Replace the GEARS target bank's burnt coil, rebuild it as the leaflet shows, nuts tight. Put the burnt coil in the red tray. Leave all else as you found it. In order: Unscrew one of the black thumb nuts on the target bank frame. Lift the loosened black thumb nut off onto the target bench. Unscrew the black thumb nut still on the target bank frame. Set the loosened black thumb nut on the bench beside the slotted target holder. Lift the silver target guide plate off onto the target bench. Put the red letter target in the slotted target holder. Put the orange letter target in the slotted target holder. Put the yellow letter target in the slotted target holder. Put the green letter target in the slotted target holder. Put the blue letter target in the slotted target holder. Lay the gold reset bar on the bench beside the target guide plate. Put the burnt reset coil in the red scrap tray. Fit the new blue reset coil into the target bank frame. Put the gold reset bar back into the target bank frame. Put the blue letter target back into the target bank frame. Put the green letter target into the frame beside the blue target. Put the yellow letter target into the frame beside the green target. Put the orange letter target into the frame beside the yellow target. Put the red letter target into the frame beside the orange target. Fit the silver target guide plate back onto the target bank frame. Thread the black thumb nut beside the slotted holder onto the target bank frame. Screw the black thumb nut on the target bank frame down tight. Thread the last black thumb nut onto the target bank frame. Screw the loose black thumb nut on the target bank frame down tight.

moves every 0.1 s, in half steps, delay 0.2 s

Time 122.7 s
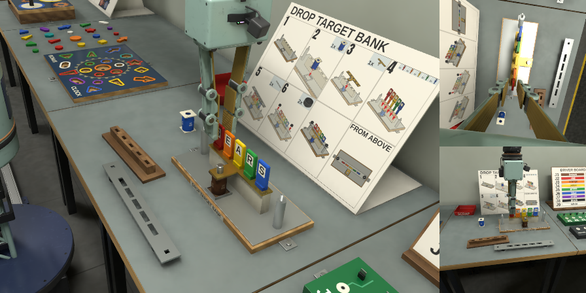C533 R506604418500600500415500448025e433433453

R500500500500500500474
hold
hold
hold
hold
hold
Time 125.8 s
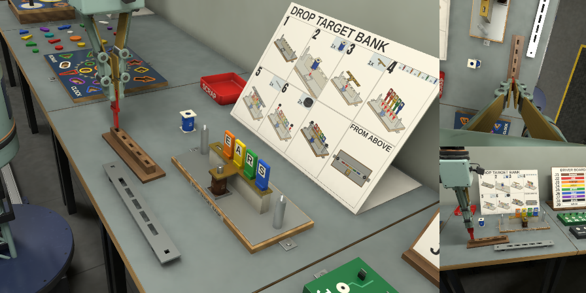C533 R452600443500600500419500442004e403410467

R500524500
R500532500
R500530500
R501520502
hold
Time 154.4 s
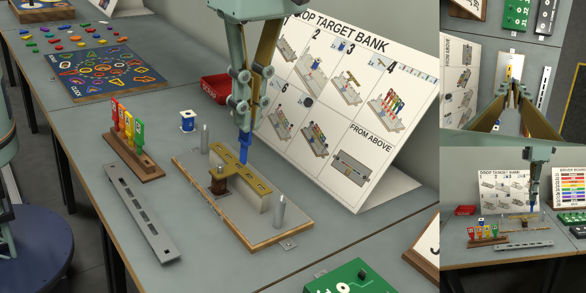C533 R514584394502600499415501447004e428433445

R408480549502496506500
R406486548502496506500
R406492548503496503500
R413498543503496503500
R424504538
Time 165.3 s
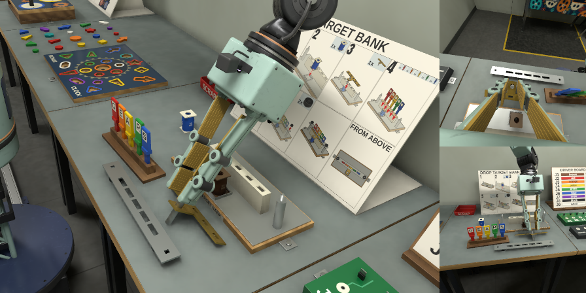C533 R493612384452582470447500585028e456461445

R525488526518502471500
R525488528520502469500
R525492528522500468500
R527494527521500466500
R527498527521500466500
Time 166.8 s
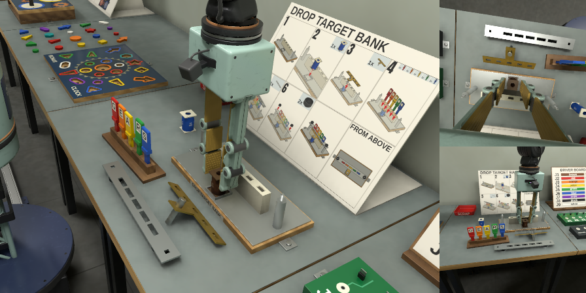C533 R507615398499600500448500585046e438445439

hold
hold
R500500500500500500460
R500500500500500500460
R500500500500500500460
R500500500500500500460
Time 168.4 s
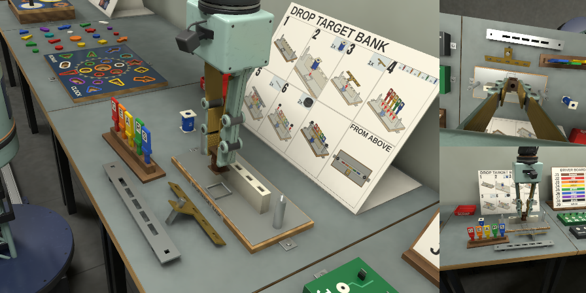C533 R506603402501600499448501585028e432436444

R493476613502500501500
R495486614
R496494616
R500498617
R503504618
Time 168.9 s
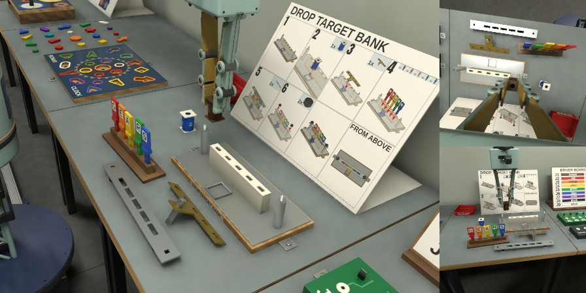C533 R504593428501600498448502585028e426425462

R505508618
R507512617
R509514617
R511518616
R512520615
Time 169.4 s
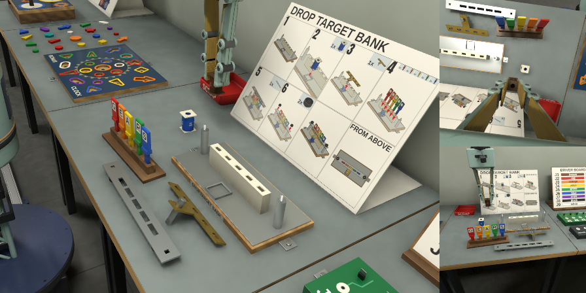C533 R504594458500600498448502585028e427422478

R514524615
R516524614
R519528611
R520530607
R518534593
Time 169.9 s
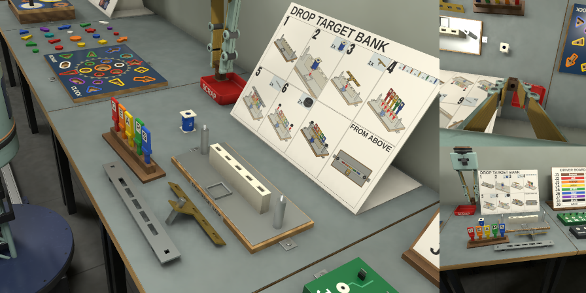C533 R507599487500600498448502585028e432424494

R513536571
R510532545
R506528521
R504518505
hold
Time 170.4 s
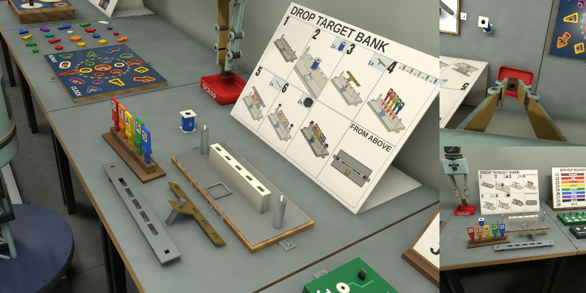C533 R511607508500600498448501585028e439429505

hold
hold
hold
R504530505
R507558508500498500500
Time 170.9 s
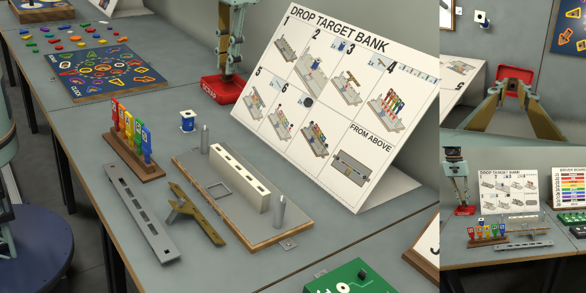C533 R512609509500600500448500585028e440430505

R509560508
R502532501
R500508500
hold
hold
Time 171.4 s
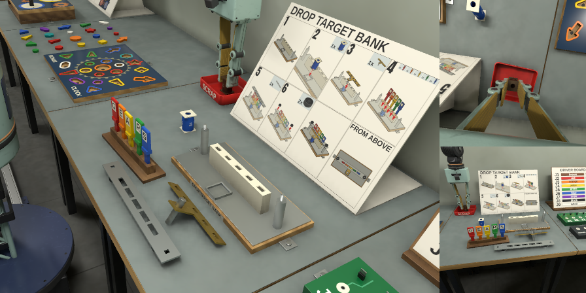C533 R513619510499600500447500585028e447437506

hold
R500500500500500500520
hold
hold
hold
hold
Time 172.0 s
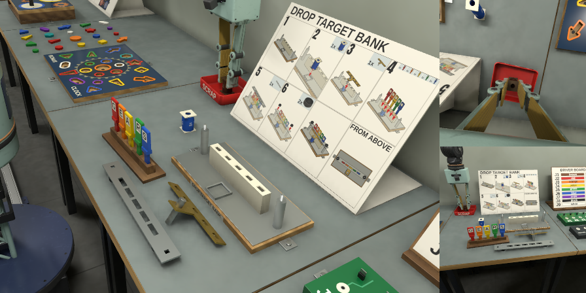C533 R513619510500600500447500585033e447436506

hold
R500496500
R500472500
R497446497
R490438480
R481452458
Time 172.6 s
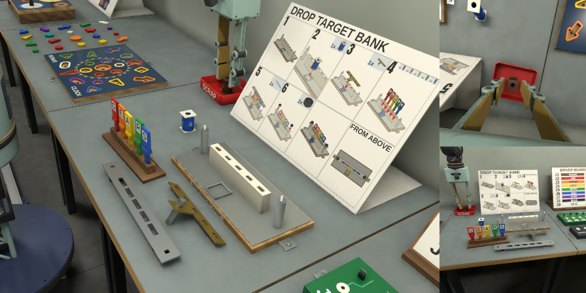C533 R513616510500600500447500585048e446435506

R468466430501502502500
R460472410501504502500
R454480397
R453490395499504502500
R451494394
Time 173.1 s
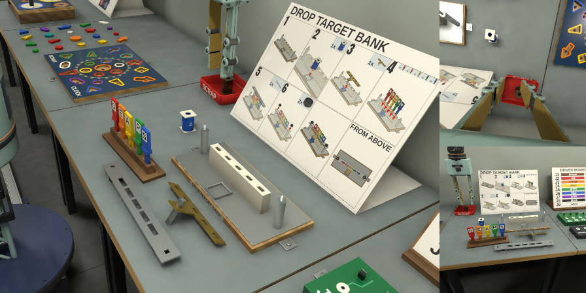C533 R505605494501600501448500586048e435426498

R451500396
R452506400496502501500
R459512408496504501500
R466522425
R475532447
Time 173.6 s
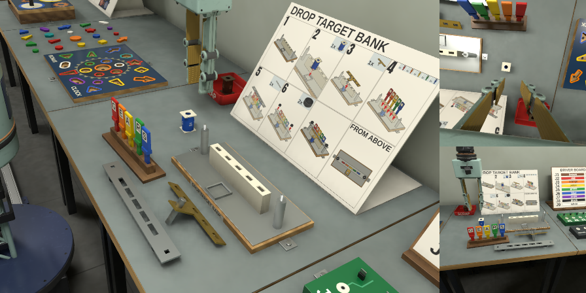C533 R493604468501600501450500587048e428422482

R487538472
R495536491
R500524500
hold
R500498500
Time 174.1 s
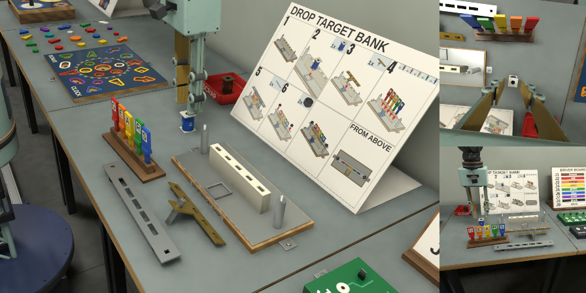C533 R489612459500600500451500587048e431425474

hold
R500504500
R500518500
R500534500
R500538500
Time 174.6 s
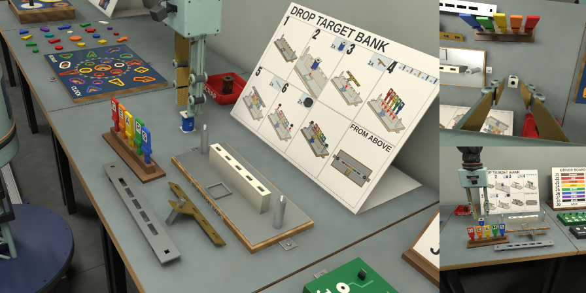C533 R489613459500600500451500587048e432426474

R498530501
R500516500
hold
hold
R500498500500500500460
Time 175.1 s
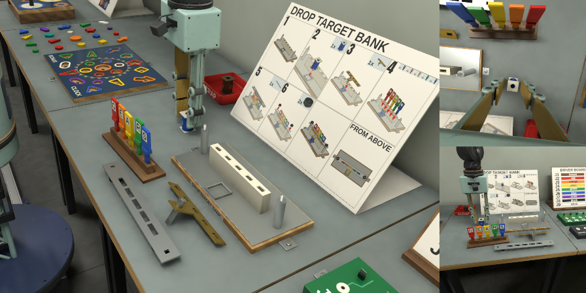C533 R489620459500600500451500587048e437431473

R500500500500500500460
R500500500500500500460
hold
R500500500500500500463
hold
R500498500
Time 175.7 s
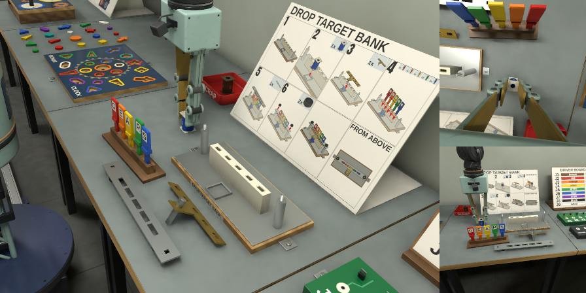C533 R489620459500600500451500587029e437431473

R500488500
R500474500
R503446491
R508424477
R511416455
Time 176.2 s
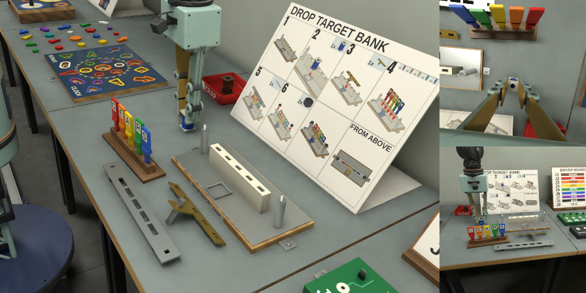C533 R489618459500600500451500587028e435429473

R519426433501498502500
R525440417
R528452408500498500500
R528466401
R530476399498498499500
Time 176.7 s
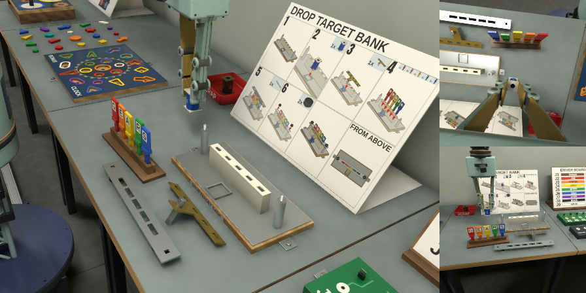C533 R493599446499600500450499587028e424422469

R531488396
R531496396
R529510397
R528522401496498499500
R526542408
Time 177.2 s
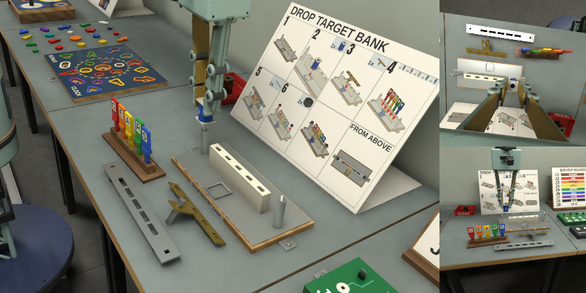C533 R500594420499600502449498586028e425426456

R523558420495498497500
R516568445
R510568472
R503556491
R500542500
